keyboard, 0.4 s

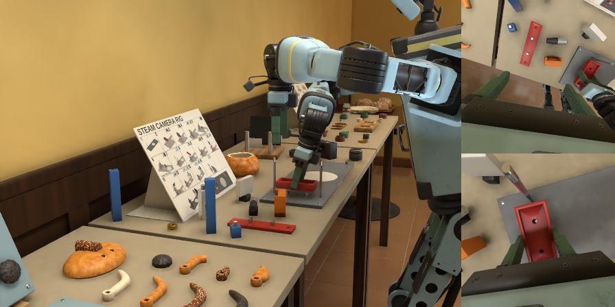R 205 470 1637, -25 97 9, 39 2 92, 55. L 129 274 1417, 0 100 0, 26 0 96, 110. Base. Camera 1376, 0 22 97, 100 2 0

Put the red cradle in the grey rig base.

R> d1 f8 x10
